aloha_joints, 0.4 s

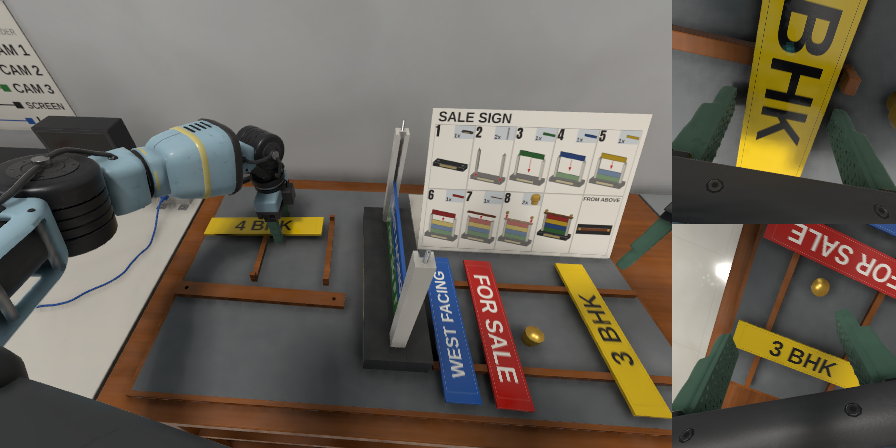R joints 127 57 -92 101 -71 97 90, 472 -296 260, -15 14 -98, 70 71 0, 76. L joints 105 30 -95 56 -88 72 -54, 642 274 35, 2 -8 -100, 98 18 0, 71. Torso joints 412. Base. Head 15 46. Camera 188 21 560, 67 18 -72, 26 -97 0
[1.826, 0.526, -1.663, 0.969, -1.543, 1.265, -0.948, 0.65, 2.224, 0.998, -1.598, 1.760, -1.231, 1.693, 1.570, 0.69, 0.412, 0.000, 0.000, 0.000, 0.262, 0.803]

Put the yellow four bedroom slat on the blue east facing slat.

[1.827, 0.528, -1.663, 0.972, -1.543, 1.267, -0.947, 0.24, 2.224, 0.998, -1.598, 1.760, -1.231, 1.693, 1.570, 0.69, 0.412, 0.000, 0.000, 0.000, 0.261, 0.803]
